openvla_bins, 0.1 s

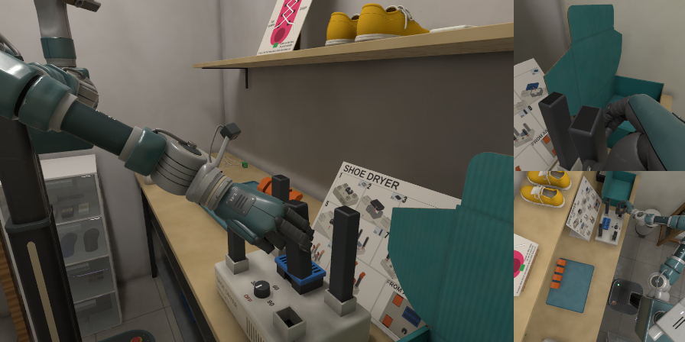R 62 110 519, 60 61 52, 60 9 -80, 32, tips 15 24 124, 24 71 125, 6 71 125, -10 43 56, -22 42 51. Base. Camera 497, -1 -96 -30

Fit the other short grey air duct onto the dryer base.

125 141 124 134 133 134 46 128 128 128 128 128 128 128 128 128 128 128 128 128 128 128 128 128 128
